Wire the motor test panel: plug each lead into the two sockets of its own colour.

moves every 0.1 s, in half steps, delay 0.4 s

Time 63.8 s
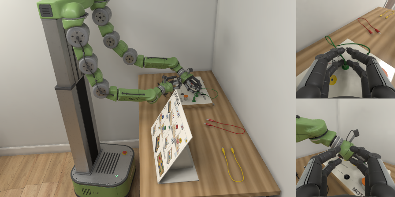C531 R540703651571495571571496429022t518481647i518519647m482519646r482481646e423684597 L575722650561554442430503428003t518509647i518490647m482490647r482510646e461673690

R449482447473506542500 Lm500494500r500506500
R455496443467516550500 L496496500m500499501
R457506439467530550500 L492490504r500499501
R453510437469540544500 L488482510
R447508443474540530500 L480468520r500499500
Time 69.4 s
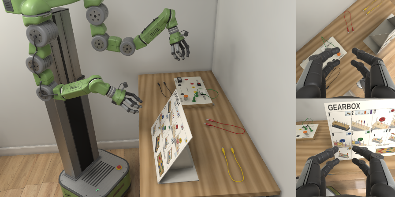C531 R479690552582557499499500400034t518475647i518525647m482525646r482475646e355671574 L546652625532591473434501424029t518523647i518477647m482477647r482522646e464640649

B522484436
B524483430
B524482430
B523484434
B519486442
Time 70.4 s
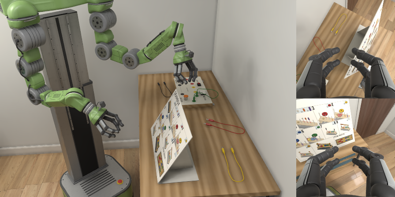C531 R456690504577557472466500406034t518475647i518525647m482525646r482475646e345671565 L544652551521591464413500450029t518523647i518477647m482477647r482522646e473640598

B519509464
B528512449
B535514438
B538516432
B538516430
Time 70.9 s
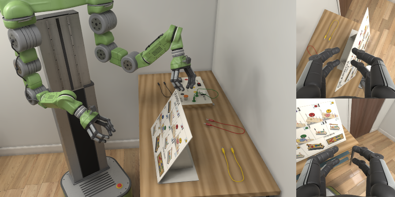C531 R447689493574557464457500410034t518475647i518525647m482525646r482475646e344671564 L539651531518591461409500459029t518523647i518477647m482477647r482522646e474640586

B537515432
B533513439
B526511450
B518508465
B509504482
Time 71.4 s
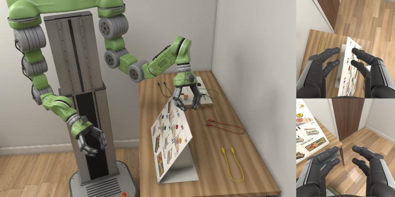C531 R438690469564557449437500422034t518475647i518525647m482525646r482475646e353671562 L537653485508591459402500481029t518523647i518477647m482477647r482522646e485640554

hold
hold
hold
hold
hold
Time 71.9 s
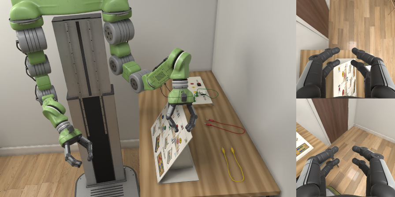C531 R427690454555557439426500433034t518475647i518525647m482525646r482475646e358671560 L527653454501591458400500497029t518523647i518477647m482477647r482522646e487640531

L504500498t500499500i500501500m500501500
L518494508500496500500i500502500m500502500r500499500
R498498504 L538488524500490500500t500490497i500515495m500515495r500486496
L565486541500482500500t500498500i500502500m500502500r500498500
L585488553500478500500t500493498i500510497m500510497r500491497
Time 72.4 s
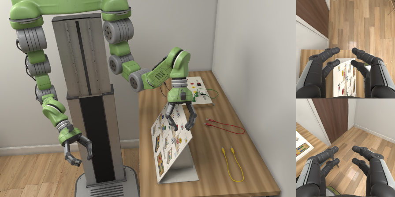C531 R427690455555557439426500433034t518475647i518525647m482525646r482475646e358671560 L527652456501591458400500497029t518523647i518477647m482477647r482522646e487640531

L595498561500476500500t500503501i500495502m500495502r500504502
Re502500500 L595510565500474498500t500502501e534508520
L589524569502476498500e528514522
Re500498500 L581536571506482500500e528516522
L571548575510490500500
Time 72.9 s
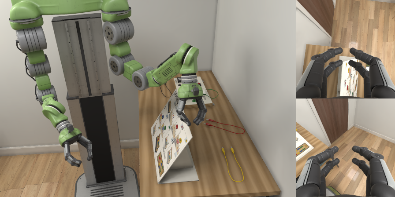C531 R427690455555557439426500433034t518475647i518525647m482525646r482475646e358671560 L537650461505591458401500488016t518517646i518485645m482485645r482516645e492638533

L563558577514496500500
L555566575518502502500
L549574571520508502500
L543580569520512502500
L539586566520516502500
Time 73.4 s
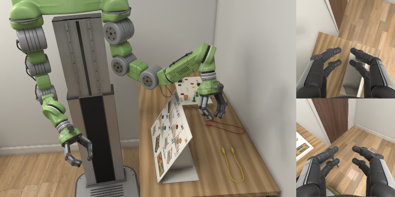C531 R427690455555557439426500433034t518475647i518525647m482525646r482475646e358671560 L564658480512592464405500469022t518519646i518481646m482481646r482519647e501640539

L535588564520518502500
L531592560518520502500
L527594558518520502500
L525596554516520502500
L523598550514520502500
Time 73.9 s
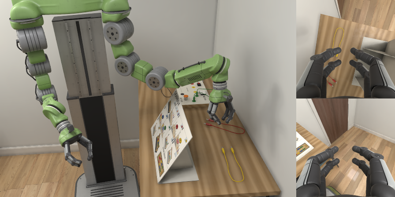C531 R427690455555557439426500433034t518475647i518525647m482525646r482475646e358671560 L577679500507598479403502477022t518519646i518481646m482481646r482519647e507644543

L521598546512518500500
L518592540510512500500
L514580532508508500500
L510558524
L506540516502502498500
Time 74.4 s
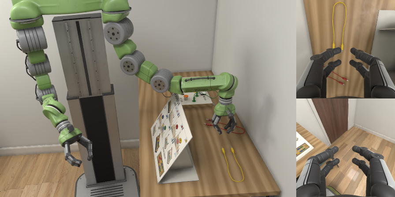C531 R427690455555557439426500433034t518475647i518525647m482525646r482475646e358671560 L585705515501600494400501495022t518519646i518481646m482481646r482519647e512649546

L502518508
L500504502
L498498500
hold
hold
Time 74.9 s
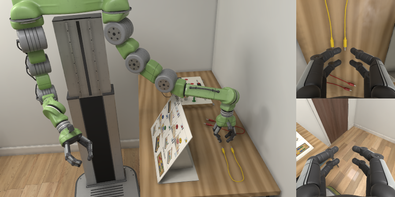C531 R427690455555557439426500433034t518475647i518525647m482525646r482475646e358671560 L589725523499600500400499503022t518519646i518481646m482481646r482519647e517649546

hold
L498518502
L498538504500498500500
L498552506500496500500
L498554506
L496542506500498498500
